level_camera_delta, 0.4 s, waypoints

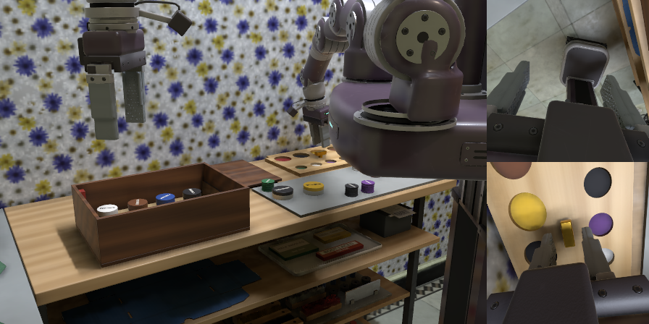R 253 417 1582, 17 98 10, 52 -1 -85, 36. L -169 145 669, 0 100 0, 15 0 99, 94. Camera 484, 0 29 96, 100 1 0

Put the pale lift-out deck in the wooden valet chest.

R500534502500500500500 L500500501500500500500
